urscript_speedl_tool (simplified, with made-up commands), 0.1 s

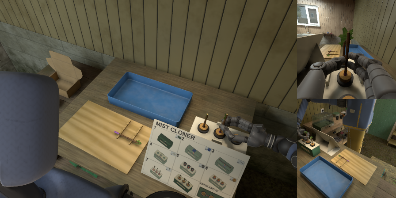R 350 854 615, -84 14 53, 53 0 85, 3, tips 0 -13 176, 15 13 178, -15 12 179. Base. Camera 1068, -1 74 68, 100 1 0

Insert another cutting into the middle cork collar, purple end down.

speedl(in_tool([-0.057, -0.009, 0.006, 0.00, 0.00, 0.00]), a=5)
rq_move(255)
set_thumb([0.000, 0.000, 0.000])
set_index([0.000, 0.000, 0.000])
set_middle([0.000, 0.000, 0.000])
set_base([0.000, 0.000, 0.00])
